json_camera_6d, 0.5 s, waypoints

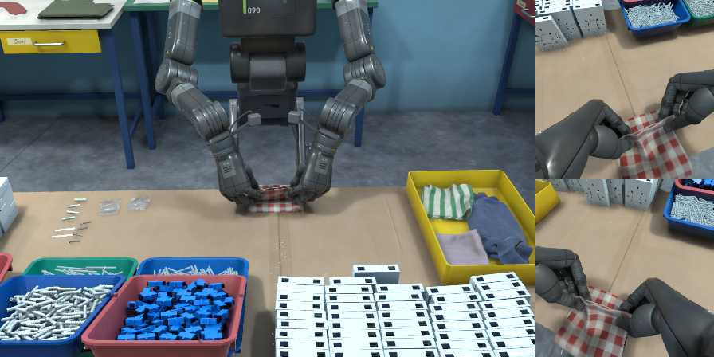R -25 39 1387, 46 45 77, 3 85 -52, 0, tips 15 37 125, 21 52 126, 3 52 126, -12 47 122, -28 49 109. L 60 35 1387, -47 48 75, -3 -85 53, 0, tips 15 -37 125, 22 -50 125, 4 -50 126, -13 -47 122, -27 -49 109. Base. Camera 808, -1 -85 -53
{"right": {"position": [-0.025, 0.039, 1.387], "rotation": [0.889, -0.263, -0.375, 0.032, 0.852, -0.522], "gripper": 0.000, "thumb": [0.015, 0.037, 0.125], "index": [0.021, 0.052, 0.126], "middle": [0.003, 0.052, 0.126], "ring": [-0.012, 0.047, 0.122], "little": [-0.028, 0.049, 0.109]}, "left": {"position": [0.060, 0.035, 1.387], "rotation": [-0.885, -0.226, -0.408, -0.027, -0.849, 0.528], "gripper": 0.000, "thumb": [0.015, -0.037, 0.125], "index": [0.022, -0.050, 0.125], "middle": [0.004, -0.050, 0.126], "ring": [-0.013, -0.047, 0.122], "little": [-0.027, -0.049, 0.109]}, "base": [0.000, 0.000, 0.000]}

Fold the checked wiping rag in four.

{"right": {"position": [-0.025, 0.048, 1.382], "rotation": [0.889, -0.257, -0.379, 0.032, 0.860, -0.510], "gripper": 0.000, "thumb": [0.017, 0.059, 0.117], "index": [0.020, 0.039, 0.121], "middle": [0.004, 0.046, 0.123], "ring": [-0.012, 0.048, 0.122], "little": [-0.028, 0.049, 0.109]}, "left": {"position": [0.060, 0.041, 1.385], "rotation": [-0.884, -0.214, -0.417, -0.031, -0.861, 0.508], "gripper": 0.000, "thumb": [0.017, -0.060, 0.117], "index": [0.020, -0.038, 0.121], "middle": [0.005, -0.044, 0.123], "ring": [-0.013, -0.047, 0.122], "little": [-0.027, -0.049, 0.109]}, "base": [0.000, 0.000, 0.000]}
